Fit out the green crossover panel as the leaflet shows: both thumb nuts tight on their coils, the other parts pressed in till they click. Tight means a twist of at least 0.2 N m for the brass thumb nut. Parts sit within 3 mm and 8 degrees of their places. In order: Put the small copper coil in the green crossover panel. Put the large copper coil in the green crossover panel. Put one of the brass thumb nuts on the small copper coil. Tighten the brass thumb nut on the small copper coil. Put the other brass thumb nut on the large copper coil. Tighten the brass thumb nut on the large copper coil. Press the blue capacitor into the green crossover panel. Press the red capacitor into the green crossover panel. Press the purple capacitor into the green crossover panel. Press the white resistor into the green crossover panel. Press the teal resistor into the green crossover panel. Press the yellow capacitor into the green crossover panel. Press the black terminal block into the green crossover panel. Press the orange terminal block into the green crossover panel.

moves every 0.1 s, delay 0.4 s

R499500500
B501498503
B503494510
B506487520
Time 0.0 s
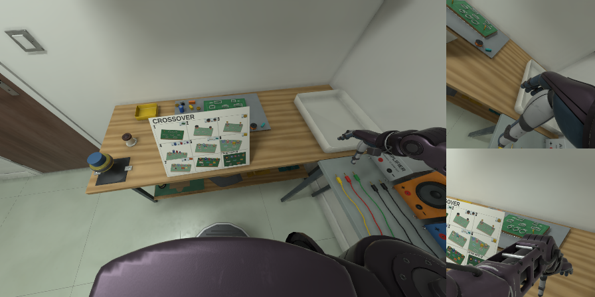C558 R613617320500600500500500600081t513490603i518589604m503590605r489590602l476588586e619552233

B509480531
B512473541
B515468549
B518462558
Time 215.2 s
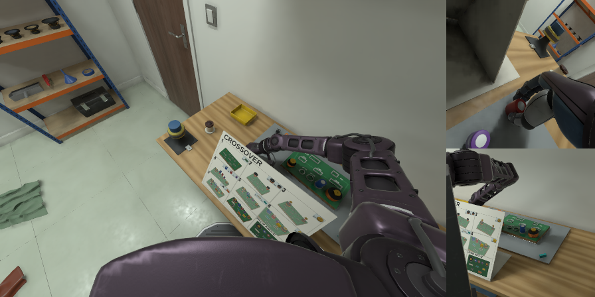C558 R534668338500600500407500536019t513522604i520553606m506554605r492534553l482533548e587581292

R530475487500493500500
R541478483500490500500r500500498l500500498
R547483481500489500500e528490473
R551487480500488500500e525492473
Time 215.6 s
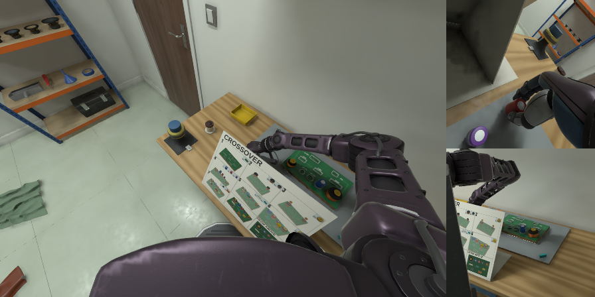C558 R537662337500600500406500533019t513522604i520552605m506554605r492533551l483533546e591577290

R551490480500488500500r500501498l500501499e521493475
R551493479499487500500e517495477
R551496480499487500500e513496480
R552498480499488500500e510498484
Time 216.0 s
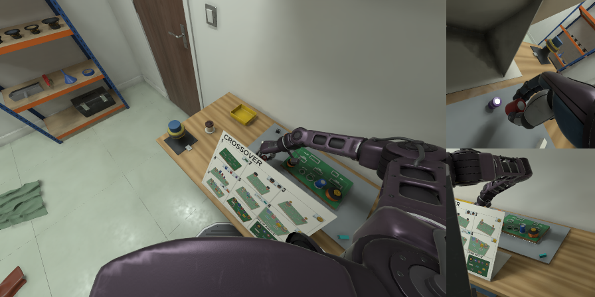C558 R554655330500600501402500520019t513522604i520552605m506554605r492533549l482533544e601573280

R551500480500488500500
R551503480500488499500r499501499l500501499
R549505481500488499500
R545507482500489499500
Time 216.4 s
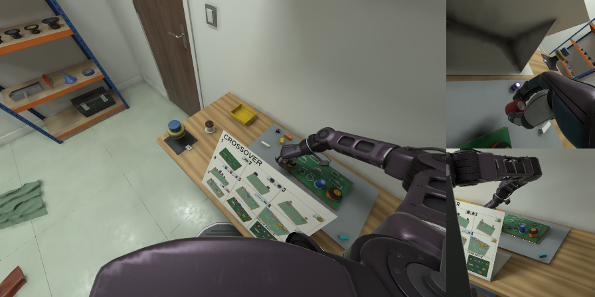C558 R574653323499600500400499503019t513522604i520552605m506554605r492534548l482534543e607571272

R538509484500490499500
R527511489500493499500r500501500
R516511494499496500500
R506507497
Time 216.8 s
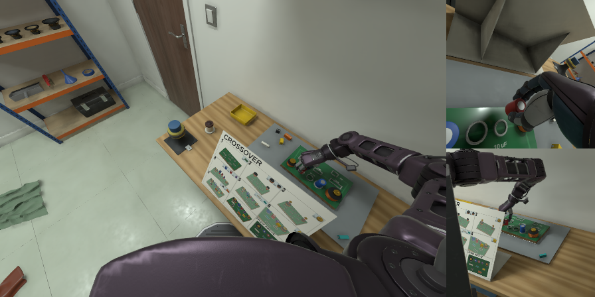C558 R593655315499600500401500487019t513522604i520552605m506554605r491535547l482535543e608573269

hold
R499500499500500499500
hold
hold
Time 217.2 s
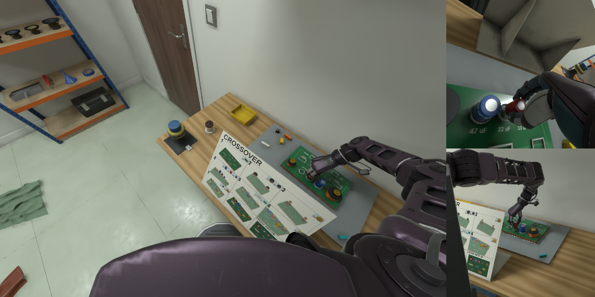C558 R602659312499600500402499481019t513522604i520552605m506554605r491536547l482535543e606576270

R499500500
R498502500
R498504500
R498506499
R499507499
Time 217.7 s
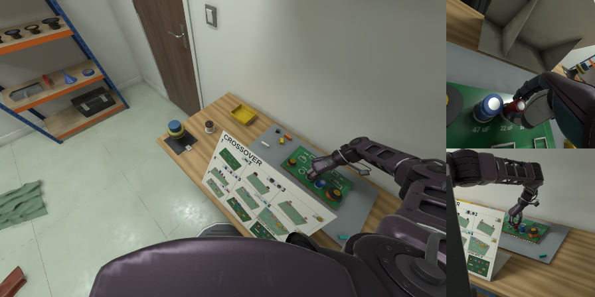C558 R602659312500600500402500480019t513522604i520552605m506554605r491536547l482535543e607576270

R499507499
R499504500
hold
hold
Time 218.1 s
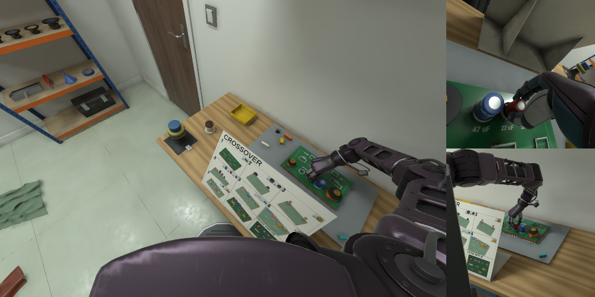C558 R601661312500600500402500481019t513522604i520552605m506554605r491536547l482535543e606578271

R499501500t502516496i498491498m499492497
Rt504526490i497487495m499487494r500500501l500500501
R499502499t504532486i497483493m499485492
Rm499485493r500501500
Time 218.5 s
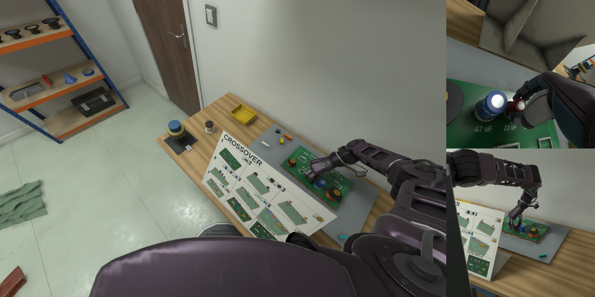C558 R601663312500600500402500481019t513522604i520552605m506553605r491536547l482535543e605579271

R499504499t504532486i498482493m499484493
R499506499i497483493l500500499
R499508499t503532486
R500510499
